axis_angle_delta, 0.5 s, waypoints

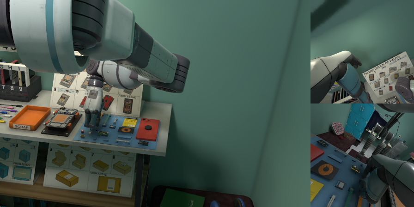R 584 -150 10, 0 0 -100, -99 15 0, 1, tips 24 43 133, 27 75 136, 9 54 93. L 726 -4 509, 0 0 -100, -100 0 0, 119, tips 22 14 152, 30 -130 154, 6 -130 154. Camera -634 -375 707, 91 -1 -42, 2 -100 7

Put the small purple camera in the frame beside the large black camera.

right position: 0.0 0.0 -0.7; rotation: -0.31 -0.58 -0.75 0.4; gripper: 0.2; thumb: 0.0 0.0 0.0; index: 0.0 0.0 0.0; middle: 0.0 0.0 0.0
left position: 0.0 0.0 0.1; rotation: 0.78 -0.48 0.41 0.3
